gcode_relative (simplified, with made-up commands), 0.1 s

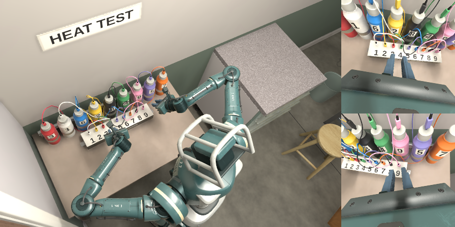R 468 -158 216, 66 7 -74, 10 -99 0, 19. L 500 122 218, 64 -22 -74, -34 -94 -1, 19. Base. Camera 47 435 1545, 21 -41 -89, -71 -69 15

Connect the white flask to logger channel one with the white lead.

G4 P0
